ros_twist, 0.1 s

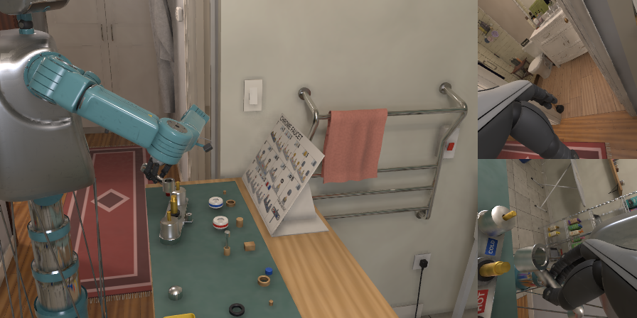R 314 -154 155, -10 38 -92, -97 -23 1, 13, tips 16 32 124, 24 60 126, 7 61 125. L 372 335 162, 0 0 -100, -98 -20 0, 96, tips 15 12 123, 21 -106 124, 4 -106 125. Base. Camera -210 -1383 780, 52 76 -39, 83 -55 2

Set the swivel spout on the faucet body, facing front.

right_twist: {linear: {x: 0.042, y: 0.000, z: -0.023}, angular: {x: 0.06, y: 0.06, z: -0.03}}
right_gripper: {position: 0.000}
right_thumb: {thumb_x: 0.000, thumb_y: 0.000, thumb_z: 0.000}
right_index: {index_x: 0.000, index_y: 0.000, index_z: 0.000}
right_middle: {middle_x: 0.000, middle_y: 0.000, middle_z: 0.000}
left_twist: {linear: {x: 0.000, y: 0.000, z: 0.000}, angular: {x: 0.00, y: 0.00, z: 0.00}}
left_gripper: {position: 0.096}
left_thumb: {thumb_x: 0.000, thumb_y: 0.000, thumb_z: 0.000}
left_index: {index_x: 0.000, index_y: 0.000, index_z: 0.000}
left_middle: {middle_x: 0.000, middle_y: 0.000, middle_z: 0.000}
cmd_vel: {linear: {x: 0.000, y: 0.000}, angular: {z: 0.00}}
